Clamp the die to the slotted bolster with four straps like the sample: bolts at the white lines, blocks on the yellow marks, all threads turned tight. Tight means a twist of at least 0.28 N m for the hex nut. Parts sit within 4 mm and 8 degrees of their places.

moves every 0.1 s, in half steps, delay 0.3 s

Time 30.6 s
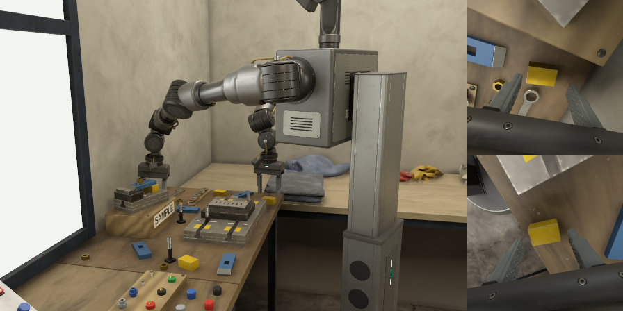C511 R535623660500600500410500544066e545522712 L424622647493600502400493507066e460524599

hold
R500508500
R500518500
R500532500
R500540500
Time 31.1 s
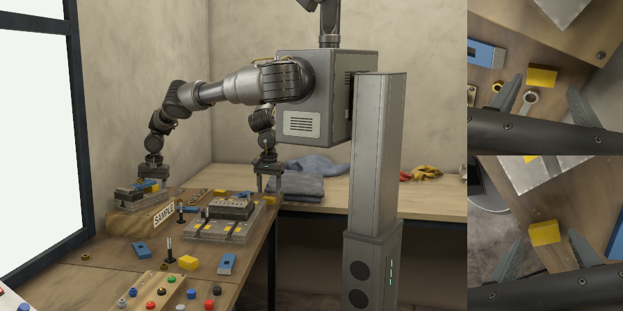C511 R535623660500600501410500544066e545522712 L424622646493600502400493507066e460524599

R500530500
R500514500
hold
hold
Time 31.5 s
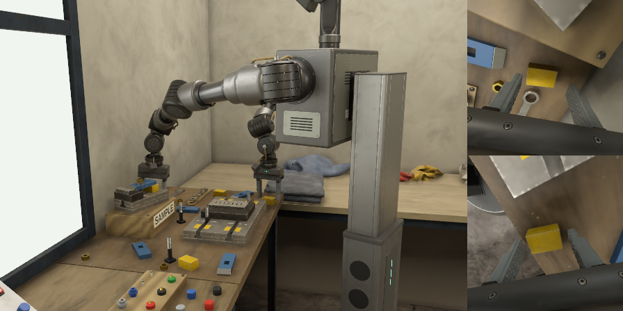C511 R535630660500600501410500544066e545528711 L424622646493600502400493507066e460524599

R500498500498500500460
R500500500498500500460
R500500500500500500460
R502500500500500500460
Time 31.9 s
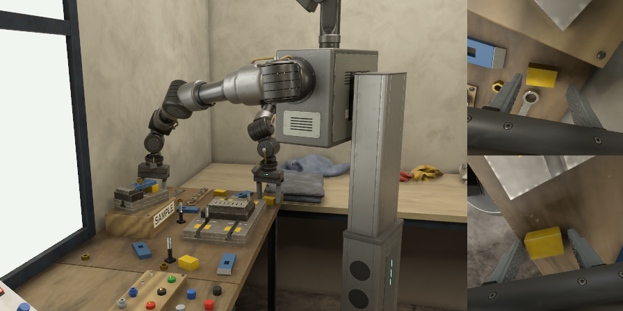C511 R535631660500600500410500544066e546529711 L424622646493600502400493507066e460524599

R500500500500500500490
R500500500500500500490
R500498500500500500490
R500488500
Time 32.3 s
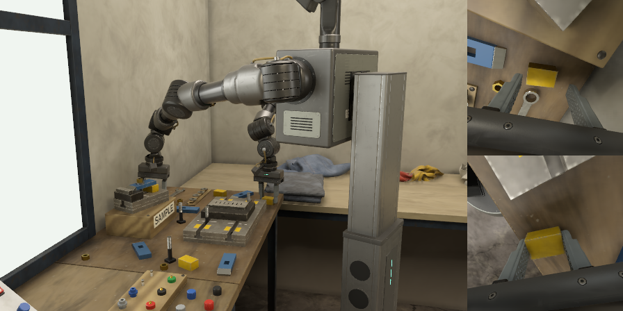C511 R535631660500600500410500544047e546529711 L424622646493600502400493507066e460524599

R500478500
R500470500
R502470500
R500478498
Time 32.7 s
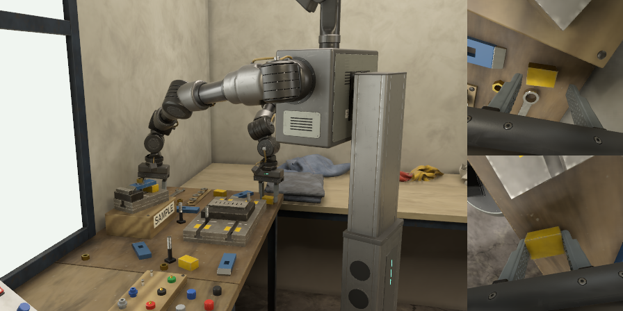C511 R535629660500600500410500544047e546527712 L424622646493600502400493507066e460524599

hold
R500498500
hold
R500498498
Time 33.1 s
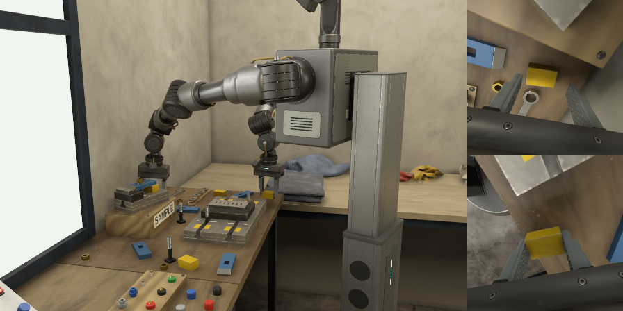C511 R535625660500600500410500544047e546524712 L424622646493600502400493507066e460524599

R494490488500498500500e486488486
R483480474500494500500e471480471
R467466455502488500500
R454462439502484500500 L500500498
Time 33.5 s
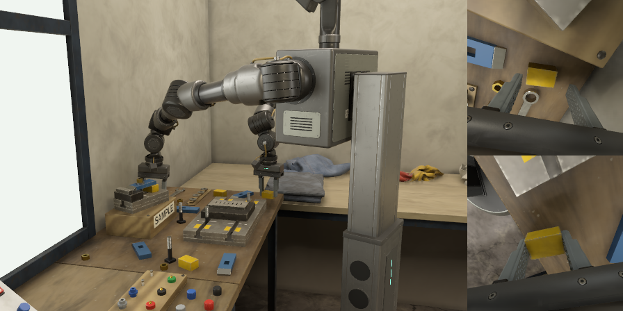C511 R535624660500600500410500544047e545523711 L424622646493600502400493507066e460524599

R448472427500482500500
R448488427500482500500
R452502435500482502500
R463508449500486502500e468506443
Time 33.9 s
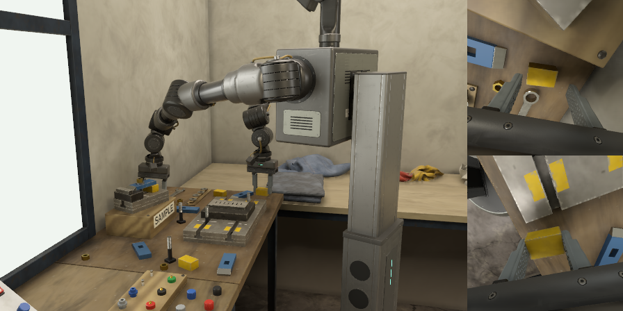C511 R526618648500600500406500534047e534519700 L424622646493600502400493507066e460524599

R479514471498492500500e485508470
R492516488e496512486
R498512498
hold
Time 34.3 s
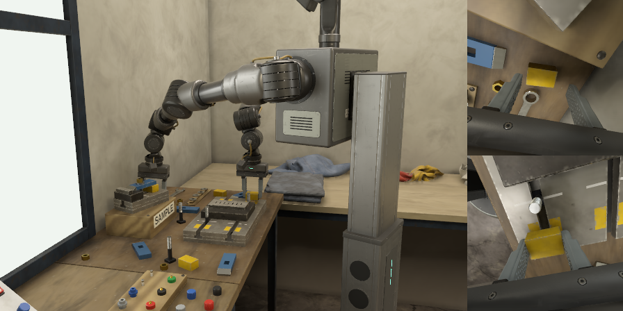C511 R518620637500600500403500524047e527520688 L424622646493600502400493507066e460524599

hold
hold
R500500500502500500512 L504514500498496492500
L508526500498490486500
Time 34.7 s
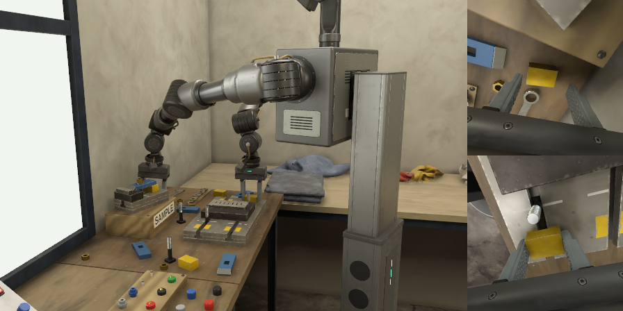C511 R517622636500600500403500524047e527521688 L424622646493600502400493507066e460524599

L508536504
R502498500 L502538504500498498500
R502480498 L500530502
R500460500 L498514500500500500460
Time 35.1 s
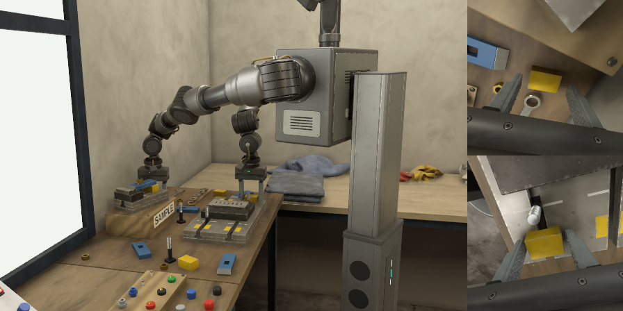C511 R517622636500600500403500524059e527521687 L425627646500600501400500502066e467532604

R498454510500502500500 L500504500500500500460
R495462524500508500495 L502502500500500500460
R490484554500518500500 L500500502500500500460
R484508582498526500500 L500500502500500500460
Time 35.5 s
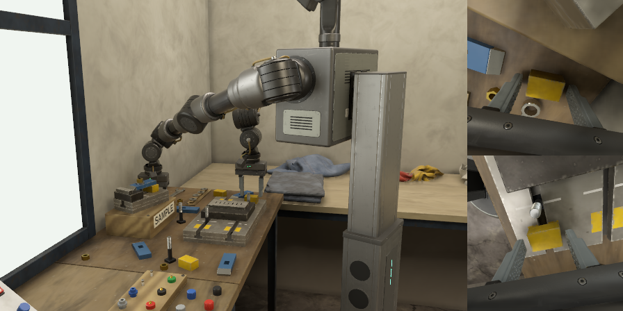C511 R517615637500600500403500525059e527516689 L425631646500600500400500502065e471538606

R483526599498530500500 L500500502500500500490
R483534601500530500500e546512561 L500498502500500500490
R483536599500530500500 L500490500500500500490
R481534599502532500500 L498478498
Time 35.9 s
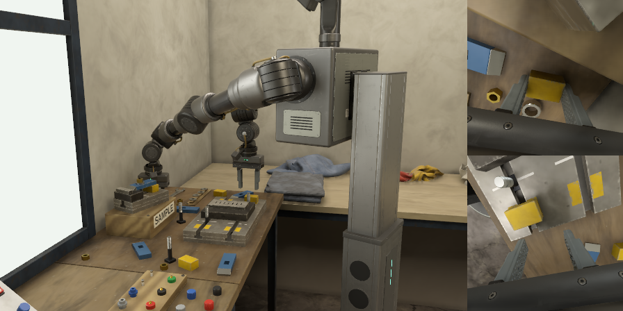C511 R514615653500600500409500541054e535515701 L425631647500600500400500502047e471538606

R485532592502530500500 L498468498e486474498
R486528580500526502500 L502466498e488476496
R490520562500518502500 L502476498e490482496
R493512536500510502500 Le496492498
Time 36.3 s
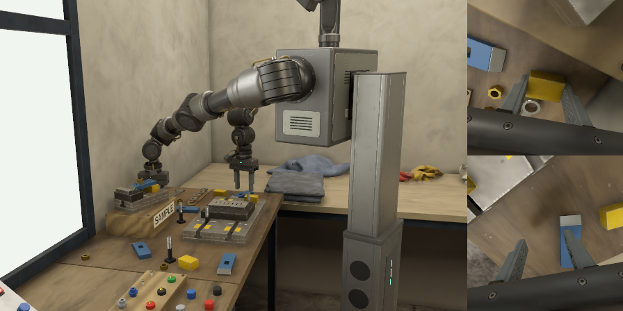C511 R510623674501600500420501561054e544519711 L425628647500600500400500502047e469534605

R496506516500506500500
hold
hold
hold
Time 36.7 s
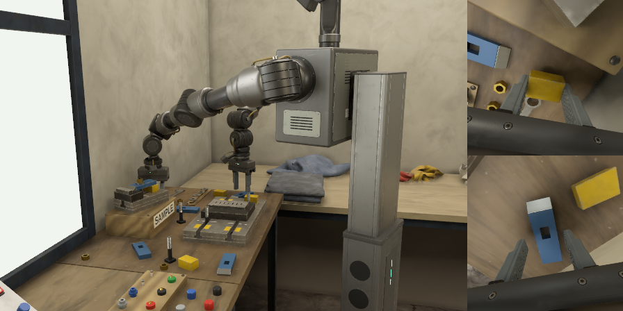C511 R509626684500600499427500568054e548521715 L425625647500600500400500502047e468532605

hold
hold
hold
L500496502
hold
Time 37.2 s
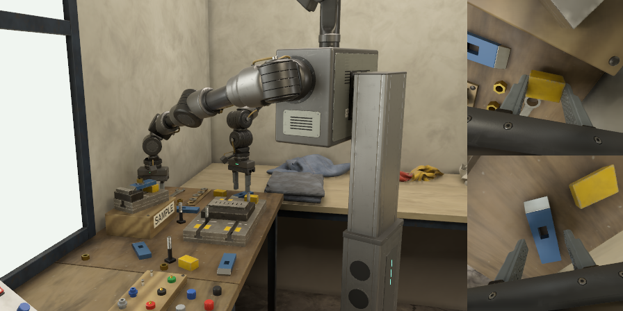C511 R509626684500600500427500568054e548521715 L425625647500600500400500502047e468532605

hold
hold
R500506498
R500514498
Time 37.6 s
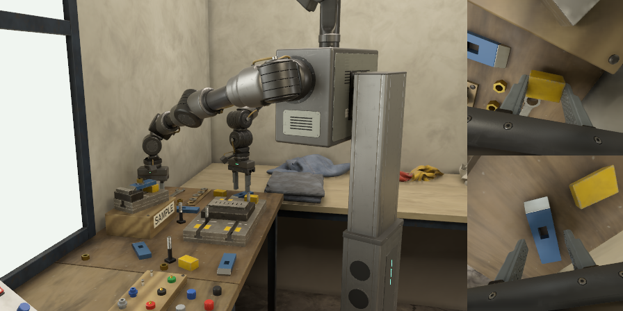C511 R509626683500600500427500568054e548521715 L425625647500600500400500502047e469532605

R500524498502498500500
R500530500
R502524500
R502512500
hold
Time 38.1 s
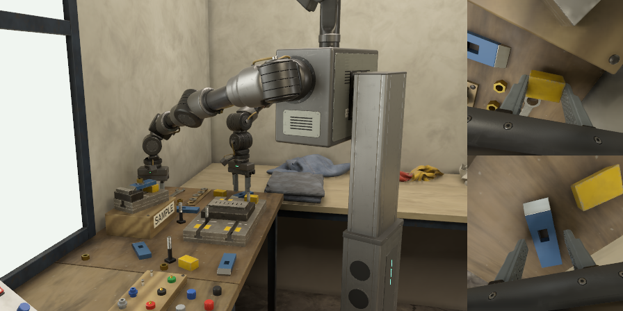C511 R509630683500600500426500568054e547524713 L425625647500600500400500502047e469532605

R500500498
R500500498500500500460
R500500498500500500460
R500498500500500500460
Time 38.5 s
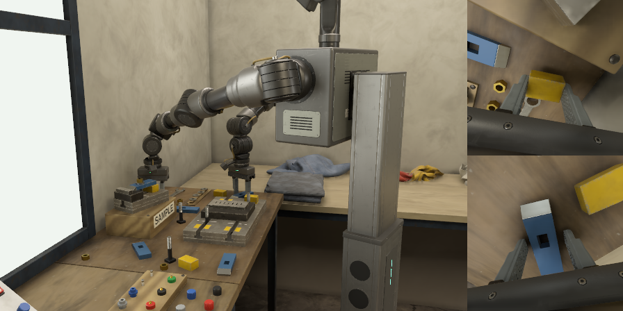C511 R509633683500600500426500568054e547526713 L425625647500600500400500502047e469532605

R502498500500500500460
R500498500500500502490
R500498500500500500490
R500496500500500500490
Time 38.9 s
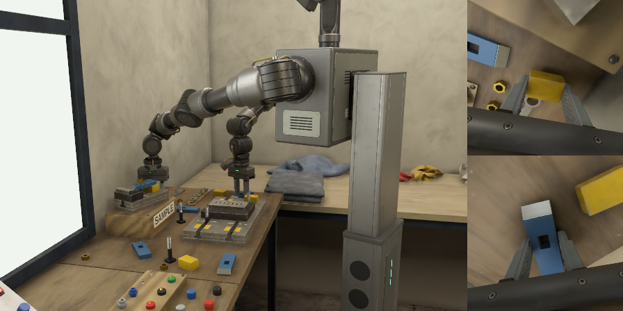C511 R509633683500600500426500568036e547526713 L425625647500600500400500502047e469532605

R502488500
R502478500
R500470498
R500466498
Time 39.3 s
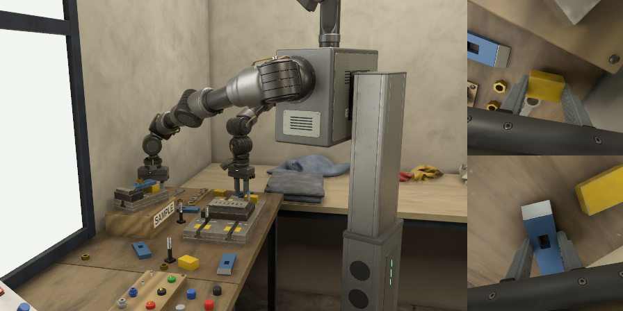C511 R509633683500600500426500568036e547525713 L425625647500600500400500502047e469532605

R502476498
hold
R500498500
hold
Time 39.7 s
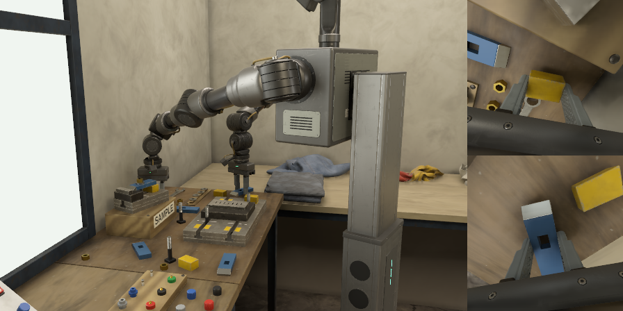C511 R509627683500600501426500568036e547522714 L425625647500600500400500502047e469532605

R502496496 L504498496
R503488482500496500500e492488494 L514486488e457468469
R505478464500492500500e484484488 L523466481500502500500e432442440
R506468442500486500500e477482481 L535444471500504500500e424430422
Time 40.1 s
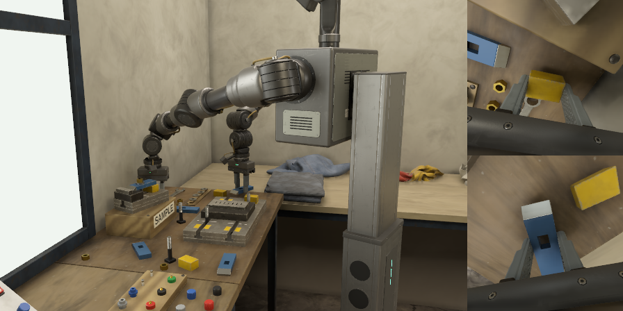C511 R509627683500600500426500568036e547522714 L425625647500600500400500502047e468532605

R508462426500482500500e471480473 L547434463500504500500e432432420
R510458418500480500500e463476463 L559432454502506500500
R512456412500478500500e459472457 L569442446500506498500
R511454410500476500500 L574460436500506498500
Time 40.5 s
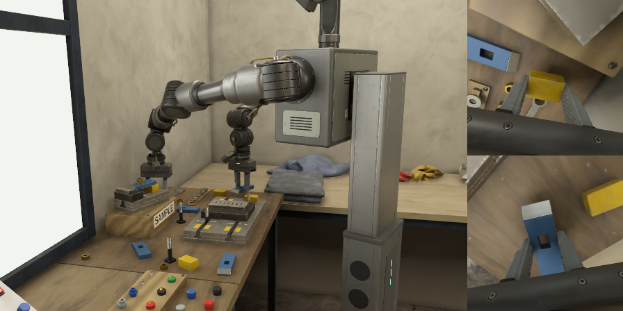C511 R510622674500600500421500562036e543518711 L431617642499600500400499504047e453519590

R511452408500476500500 L578480428500506498500
R511456408500476500500 L578490420498506498500
R509462404500476500500 L576494416498508498500
R511474406500476500500 L570492412498508498500
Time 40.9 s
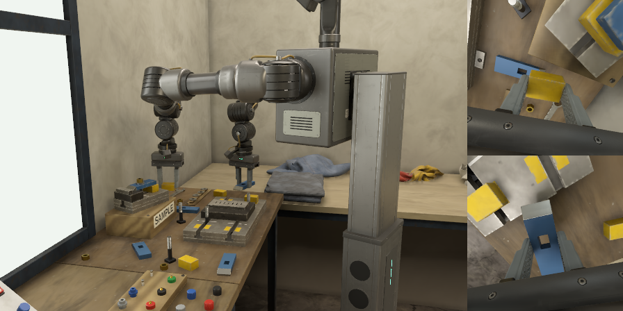C511 R512613655500600500412500548036e534512700 L445607630499600501400499509047e444512573

R512486412500478500500 L565494408498508498500
R508494430500482500500 L557494404498506498500
R505498452498488500500 L553494400498506498500e490496436
R503498476498494500500 L547494401498508498500e492492436
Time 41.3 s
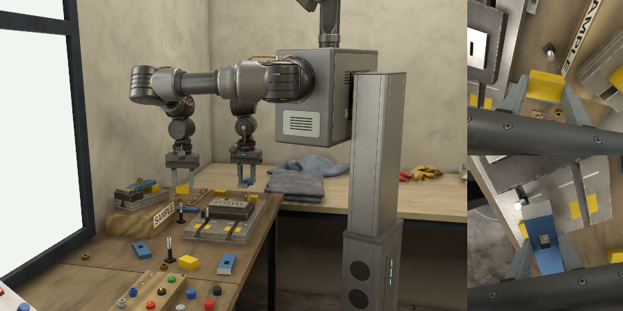C511 R514606635500600501405499531036e525510685 L460605613499600501401499515047e440511560

Re496494492 L543496403498508498500e494480442
L538510413498506498500e497490450
L528530431e499518458
L521554447500502498500e503550460
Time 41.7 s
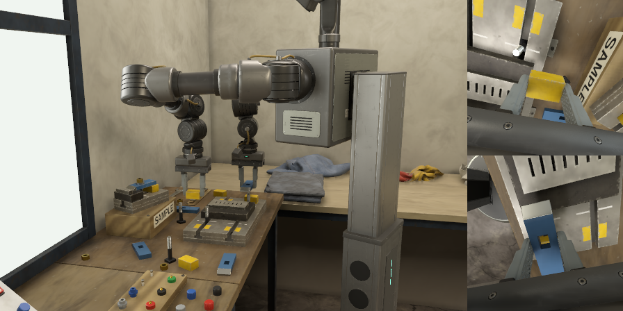C511 R515606626500600500403500524036e522510680 L470604592499600500402499520047e438510546

L513572462500504500500e507572466
L507566474
L504546488
L504524496
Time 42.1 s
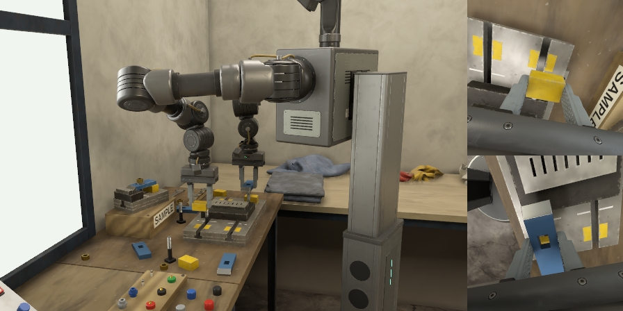C511 R515606626500600500403500524036e522510680 L476613578500600500403500523047e439519537

hold
hold
hold
R500500498
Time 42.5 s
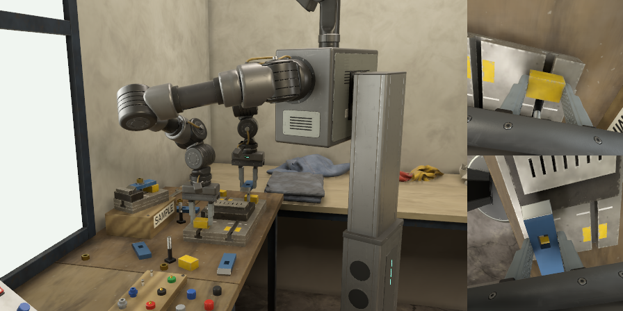C511 R515606626500600500403500524036e522510680 L476622575500600500403500524047e440524535

R500508498502500500500
R502518500502498500500
R502520500
R500520500
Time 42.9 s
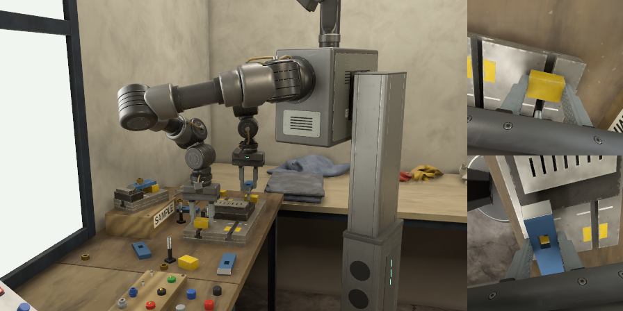C511 R515607626500600500403500524036e522510679 L476622575500600500403500524047e440524535

R500526500
R500530500
R502524500
R500514500
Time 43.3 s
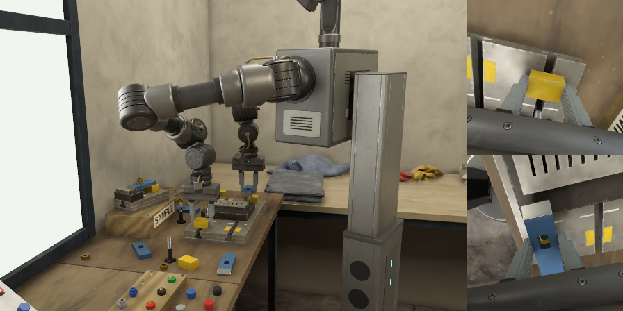C511 R515612626500600501403500523036e522515678 L476622575500600500403500524047e440524535

hold
hold
hold
R500500500500500500510 L500502500500500500512
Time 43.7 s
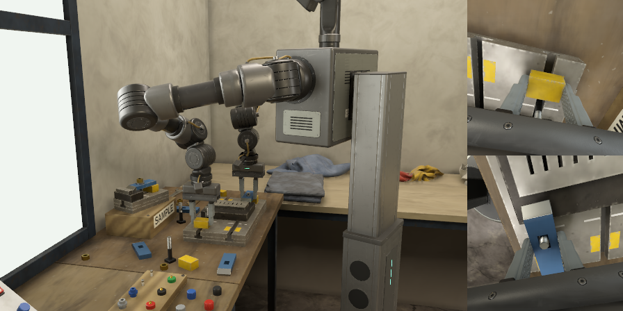C511 R515617626500600501403500523036e522518678 L476622575500600500403500524047e440524535

hold
hold
R500498500 L500502500
hold
hold
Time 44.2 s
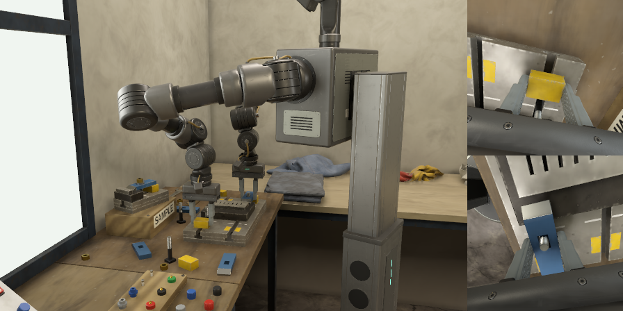C511 R515617626500600501403500523043e522518678 L476622575500600500403500524059e440525535

R502494500 L500488500
R502482500 L500466500
R500466500 L500456500
R502456500 L502462500
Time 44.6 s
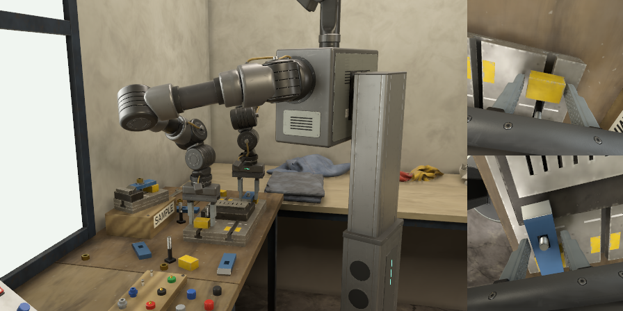C511 R515616626500600501403500523046e522518678 L476621575500600500403500524059e440524535

R500458500 L502474500
R500472500
R500486500 L500498500
hold
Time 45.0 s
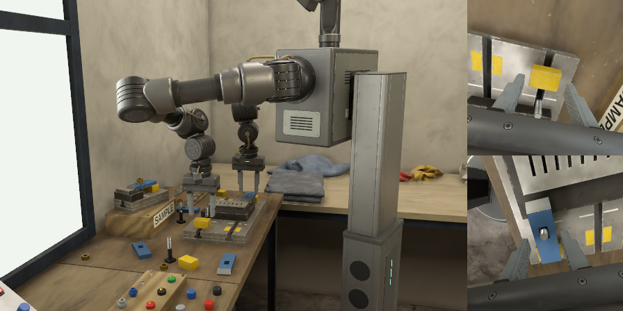C511 R515608626500600501403499523046e522512679 L477613575500600500403500524059e439518535

hold
hold
B500500504
B500500516
B500500532
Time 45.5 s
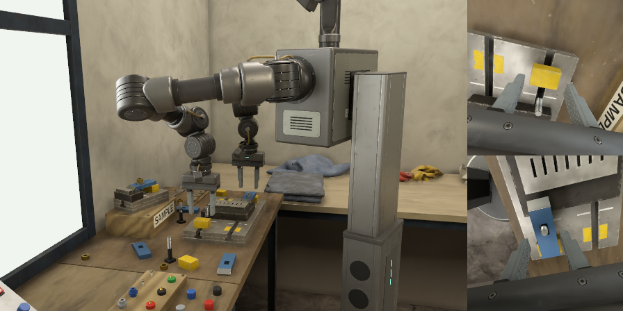C511 R515606626500600501403500523046e522510679 L476613575500600500403500524059e439518535

L500500496 B500500548
B500500559
L500500494 B500500566
R500498498 B500500567
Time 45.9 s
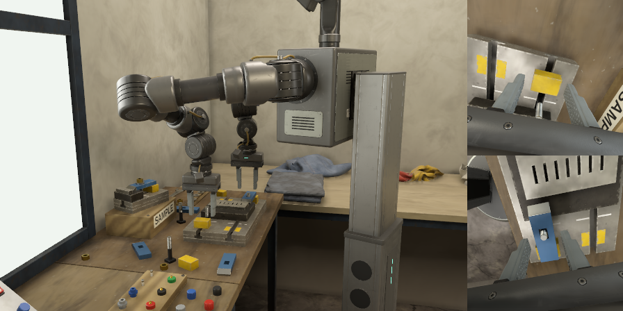C511 R512606621500600500401500517046e514511673 L477613568500600500402500518059e443518523

B500500566
B500500558
B500500547
B500500532
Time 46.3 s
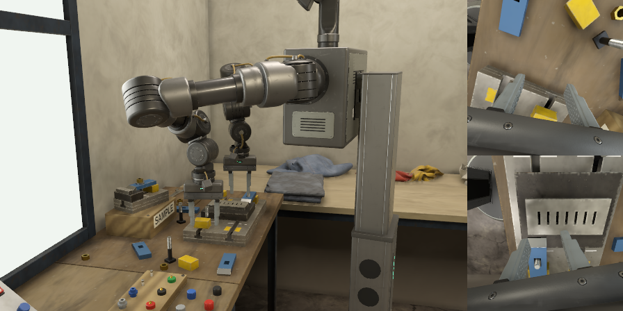C511 R506606605500600501400500497046e497510657 L482613546500600500400500498059e458518495

L500500504 B500500515
R500500506 L498498506
L498498506
hold
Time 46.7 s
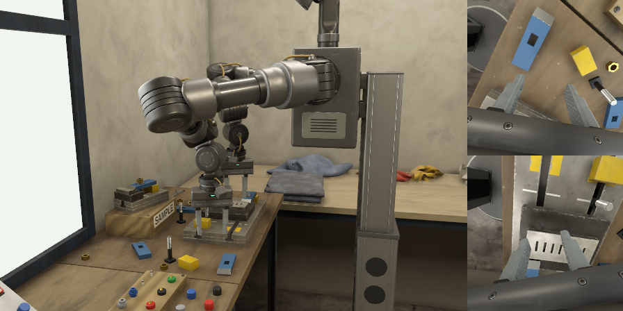C511 R503606594500600501401500484046e489510647 L488613533500600500401500485059e468518482

hold
hold
R482502504500494500484 L480498499500518500470
R458504513500486500500 L454494499500538500500
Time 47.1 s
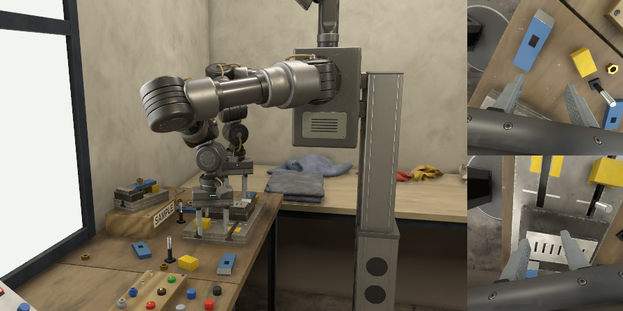C511 R503606595500600500401500484046e490510647 L487613534500600500401500485059e468518482

R431506522500478500500 L426490500500560500500
R411508524500470500500 L404488499500578500500
R403508527500466500500 L400492499500582500500e498476502
R401508529500466500500 L410496499500576502500
